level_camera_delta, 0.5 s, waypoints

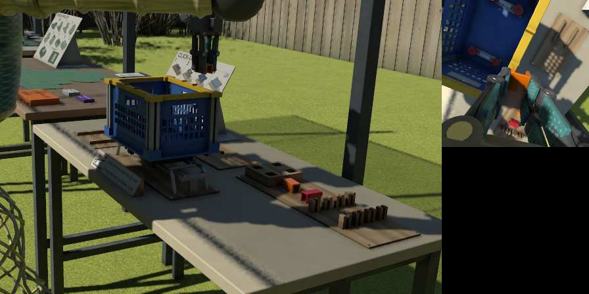R -34 240 1687, -1 100 -1, 74 1 67, 25. Base. Camera 562, 1 27 96, 100 -5 0

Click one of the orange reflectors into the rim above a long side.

R458528541500518500475 B500500500
